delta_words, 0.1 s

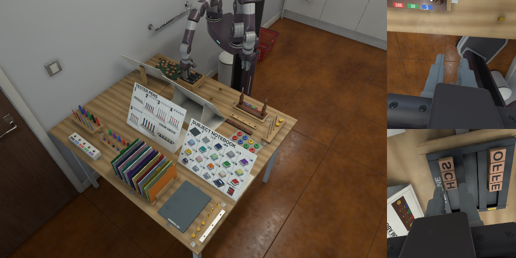R -87 1321 1609, 1 100 0, 62 0 78, 25. L 306 1151 1465, 1 100 0, -70 1 72, 23. Base. Camera 1420, -2 77 64, 100 3 0

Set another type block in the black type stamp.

R left 10 up 18 away 18 ccw 1 L right 0 B500500500
